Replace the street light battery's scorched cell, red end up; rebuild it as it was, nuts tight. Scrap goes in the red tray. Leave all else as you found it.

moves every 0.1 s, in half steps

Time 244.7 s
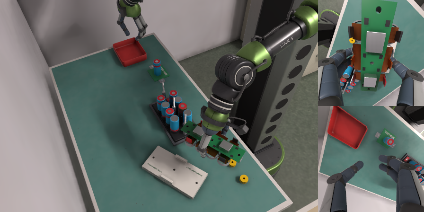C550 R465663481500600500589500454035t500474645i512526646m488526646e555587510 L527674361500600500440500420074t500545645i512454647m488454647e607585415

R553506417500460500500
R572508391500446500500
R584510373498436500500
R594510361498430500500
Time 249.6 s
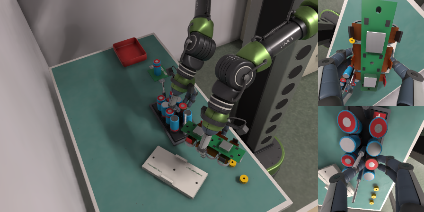C550 R509692413500600500576500565027t500478646i512522646m488522646e533590496 L527674361500600500440500420074t500545645i512454647m488454647e607585415

R500496502t500505498i500497499m500497499
R500484502t500510497i500493498m500493498
R500466502t500512496i500490497m500490497
R500446500t500511496i500491497
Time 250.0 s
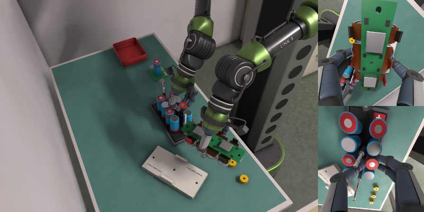C550 R509691413500600500576500565024t500480645i512521646m488521646e533590497 L527674361500600500440500420074t500545645i512454647m488454647e607585415

R502428500t500512496i500489497m500489497
R502408500
R502392502t500511496
R500380504500502498500
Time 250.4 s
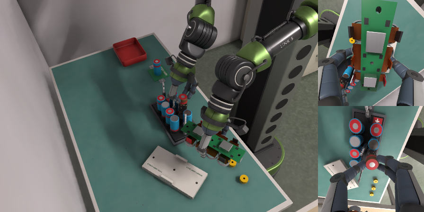C550 R509678413500600500576501565023t500480645i512521646m488521647e534590503 L527674361500600500440500420074t500545645i512454647m488454647e607585415

R496378510
R486390528502508500500
R473410550502514500500
R455446583502524500500
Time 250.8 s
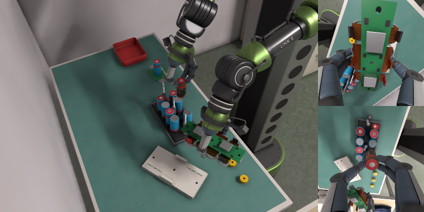C550 R507661416500600500578500562023t500480645i512520647m488521647e536589510 L527674361500600500440500420074t500545645i512454647m488454647e607585415

R438478611500532500500
R426504635500538500500
R420518647500540500500
R418522651500542502500
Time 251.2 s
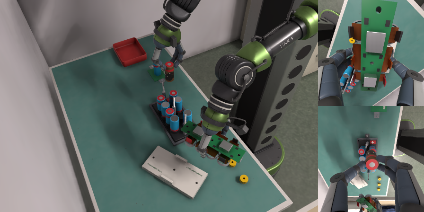C550 R496659434501600500588499547023t500480645i512520647m488521647e542587521 L527674361500600500440500420074t500545645i512454647m488454647e607585415

R416526653502542502500
R416526653502544502500
R416526653502544502500
R416526653500544502500
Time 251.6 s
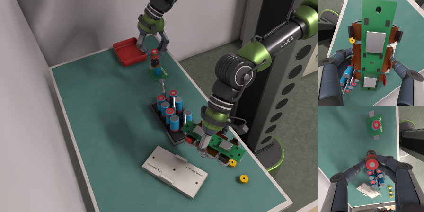C550 R485663454501600500596499529023t500480645i512520647m488521647e555584524 L527674361500600500440500420074t500545645i512454647m488454647e607585415

R416526653500542502500
R414526653502542502500
R414526655502544502500
R412526655502544502500
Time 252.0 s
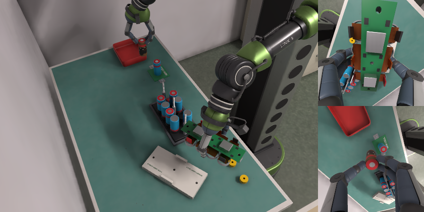C550 R472667477501600499600499506023t500480645i512520647m488521647e563585511 L527674361500600500440500420074t500545645i512454647m488454647e607585415

R414528655502544502500
R416528649502542502500
R424530637502538502500
R440540609502530502500
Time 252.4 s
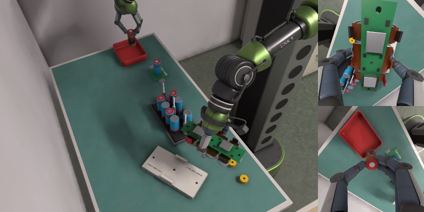C550 R457672503500600499598499481023t500480645i512520647m488521647e556587500 L527674361500600500440500420074t500545645i512454647m488454647e607585415

R457552577502520500500
R475552546502512500500
R488542524
R496528510
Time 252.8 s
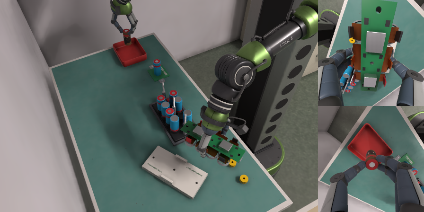C550 R452679512501600499596499472023t500480645i512520647m488521647e547589498 L527674361500600500440500420074t500545645i512454647m488454647e607585415

R500518504
hold
hold
hold
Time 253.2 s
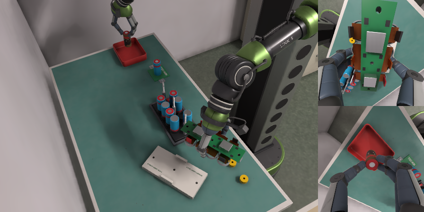C550 R452682513500600500596500472023t500480645i512520647m488521647e546589498 L527674361500600500440500420074t500545645i512454647m488454647e607585415

hold
R500514500
R502532500
R502552502
R502564502
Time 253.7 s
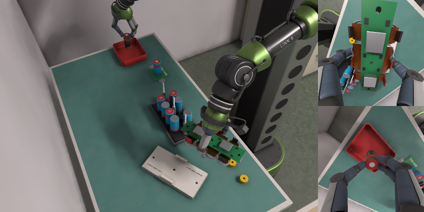C550 R452685513500600500596500472023t500480645i512520647m488521647e544589498 L527674361500600500440500420074t500545645i512454647m488454647e607585415

R502558502
R502546502
R502530502
R502516502
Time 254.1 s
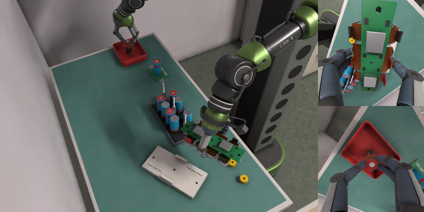C550 R452694513501600500596499472023t500480645i512520647m488521647e539590499 L527674361500600500440500420074t500545645i512454647m488454647e607585415

R502508500
Rt500510497i500489496m500489496
hold
hold
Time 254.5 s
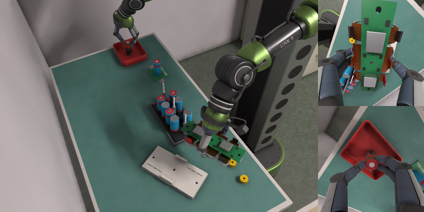C550 R452695513500600500596500472023t500480645i512520646m488520646e539590499 L527674361500600500440500420074t500545645i512454647m488454647e607585415

R502502500t500508498i500493498m500492498
Rt500503499i500498499m500498499
Rt500499500i500501500m500501500
Rt500498500i500502500m500502500
Rt500497500i500503500m500504500
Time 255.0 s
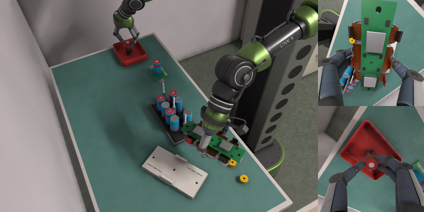C550 R452695513500600500596500472027t500477645i512521646m488522646e538590499 L527674361500600500440500420074t500545645i512454647m488454647e607585415

Rt500497500i500505500m500505500
Rt500491500i500509500m500508500
hold
Rm500505500
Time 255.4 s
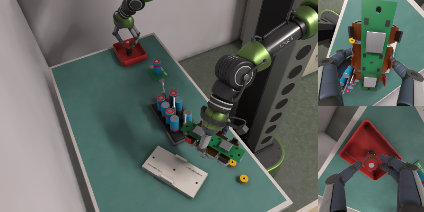C550 R452695513500600500596500472043t500469645i512529646m488529646e538590499 L527674361500600500440500420074t500545645i512454647m488454647e607585415

hold
R502496500
R502482500
R502466500
R504442500500496500500
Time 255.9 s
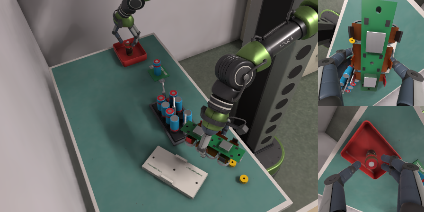C550 R452693513500600500596500472046t500468645i512531646m488531646e540590499 L527674361500600500440500420074t500545645i512454647m488454647e607585415

R508426494500492500500
R522432478500484500500
R541452459500476500500
R565474431500470500500
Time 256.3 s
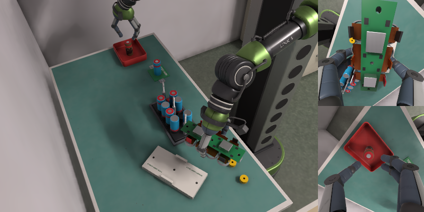C550 R454684511500600500598500478046t500468645i512531646m488531646e548589498 L527674361500600500440500420074t500545645i512454647m488454647e607585415

R585488409500466500500
R604496390500454500500
R614498382500444500500
R614500384498442500500
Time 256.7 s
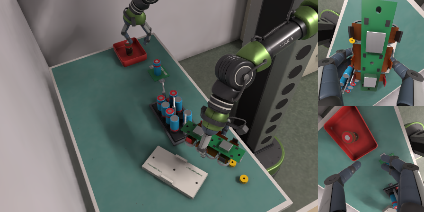C550 R468682495500600501600500500046t500468645i512531646m488531646e561586503 L527674361500600500440500420074t500545645i512454647m488454647e607585415

R606502390498446500500
R587514411496458500500
R565526433498468500500
R541534457498480500500
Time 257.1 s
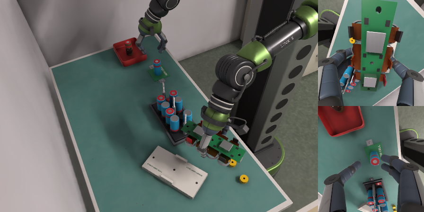C550 R483684481500600501597500525046t500468645i512531646m488531646e567583514 L527674361500600500440500420074t500545645i512454647m488454647e607585415

R522534474
R510526488
R504518496 L500498500
hold
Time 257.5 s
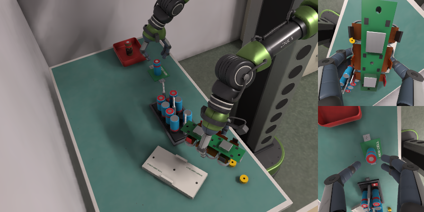C550 R485688478500600501596500530046t500468645i512531646m488531646e564583517 L527674361500600500440500420074t500545645i512454647m488454647e607585415

hold
hold
hold
R500514500
R500528500
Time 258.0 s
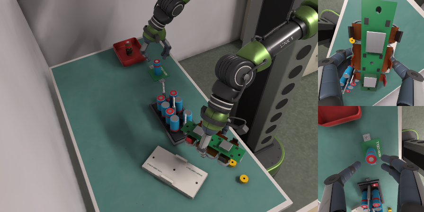C550 R485689477500600500595500530046t500468645i512531646m488531646e564584516 L527674361500600500440500420074t500545645i512454647m488454647e607585415

R500536500
R500534500
R498526500
R500518502
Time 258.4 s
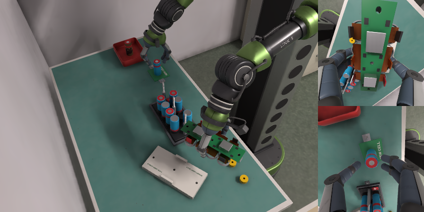C550 R485694477500600500596500530046t500468645i512531646m488531646e561585515 L527674361500600500440500420074t500545645i512454647m488454647e607585415

hold
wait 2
R500500500
hold
hold
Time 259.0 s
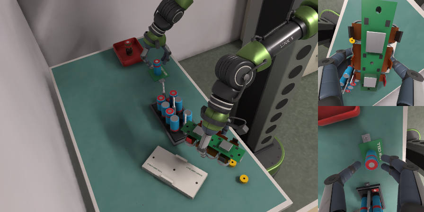C550 R485696478500600500596500530046t500468645i512531646m488531646e560585514 L527674361500600500440500420074t500545645i512454647m488454647e607585415

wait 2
R500498500t500508500i500492500m500492500
R500496500t500512500i500489500m500489500
R500496500498500500500t500512500i500489500m500489500
Rt500502499i500499500m500498500
